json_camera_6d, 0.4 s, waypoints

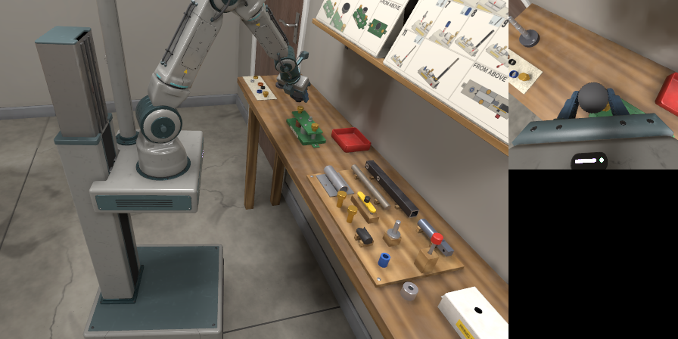R 171 -279 1395, 32 38 87, 79 39 -47, 52. Base. Camera 679, 6 -81 -58
{"arm": {"position": [0.171, -0.279, 1.395], "rotation": [0.518, -0.837, 0.177, 0.793, 0.393, -0.465], "gripper": 0.052}, "base": [0.000, 0.000, 0.000]}

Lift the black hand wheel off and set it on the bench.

{"arm": {"position": [0.134, -0.295, 1.477], "rotation": [0.479, -0.855, 0.199, 0.828, 0.365, -0.425], "gripper": 0.042}, "base": [0.000, 0.000, 0.000]}
